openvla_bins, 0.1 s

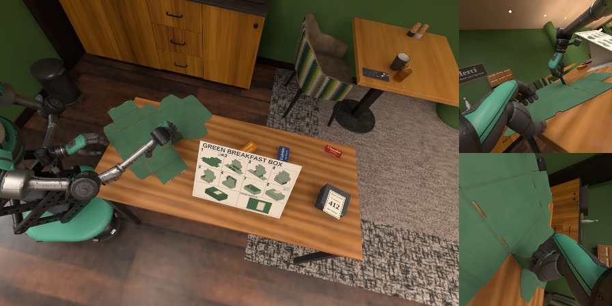R -286 -84 1159, 40 17 90, -69 -59 42, 0, tips 15 39 123, 19 52 126, 5 51 124, -12 46 121, -28 49 109. L -614 -25 1107, 62 13 77, -58 73 35, 48, tips 15 -15 124, 21 -78 125, 4 -79 125, -12 -79 122, -27 -81 110. Base. Camera 1065, 9 -48 -87

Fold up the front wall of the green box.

128 125 124 127 127 128 1 128 128 128 128 128 128 128 128 128 128 128 128 128 128 128 128 128 128 128 128 128 129 128 128 128 128 128 128 128 128 128 128 128 128 128 128 128 128 128 128
